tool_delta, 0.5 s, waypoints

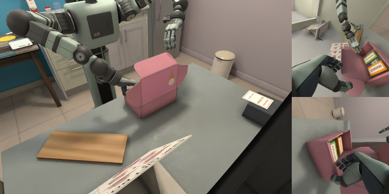R -63 478 544, 30 85 -43, 80 2 59, 27, tips 12 19 104, 18 59 105, 3 59 105, -11 59 102. L 106 311 712, 8 92 -37, 52 28 81, 48, tips 12 -9 105, 18 -70 105, 3 -70 105, -11 -71 102. Base. Camera 1379, -2 65 76, 100 3 0

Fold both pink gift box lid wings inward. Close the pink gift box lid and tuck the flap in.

R461467463479495470510t500496500i500504500m500504500r500505500 L478518525502485561505t501503500i500498500m500498500r500497500 B500500500
